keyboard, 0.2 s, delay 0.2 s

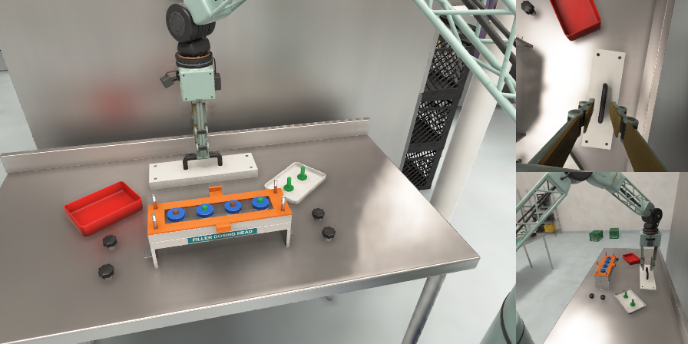R -153 559 927, 0 100 0, -22 0 98, 39. Base. Camera 1505, 1 57 82, 100 -1 0

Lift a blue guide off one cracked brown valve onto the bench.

> d7 r23 s38 z11
